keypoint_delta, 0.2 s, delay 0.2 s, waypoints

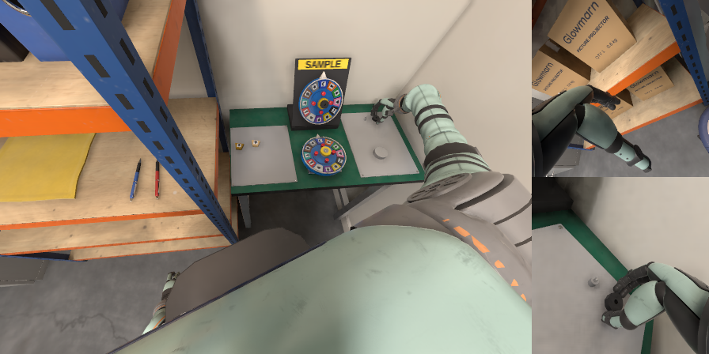R 476 581 574, 0 100 0, -10 0 100, 32, tips 13 17 105, 20 62 105, 5 62 105. L -281 822 -46, 0 100 0, 42 -1 -91, 81, tips 13 10 103, 18 -89 104, 3 -90 105. Base. Camera 903, 4 89 45, 100 -4 0

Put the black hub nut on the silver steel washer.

R500500499498500511500500491t500505500i500496500m500495500 L500500499500501501500500501t500500500i500500500m500500500 B500501501
